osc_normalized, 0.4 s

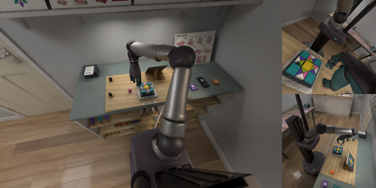R 497 60 959, 0 0 -100, -100 5 0, 35, tips 15 21 124, 24 70 125, 7 72 125, -10 40 66, -22 39 60. Base. Head -12 54. Camera 14 139 1487, 57 -12 -81, -20 -98 0

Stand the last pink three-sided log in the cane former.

[0.036, 0.179, -0.034, 0.000, 0.003, -0.029, 0.47, 0.003, 0.016, -0.003, 0.000, -0.010, 0.001, 0.000, -0.017, -0.003, 0.000, 0.000, 0.000, 0.007, 0.002, -0.005, 0.000, 0.000, 0.000, 0.000, 0.000]
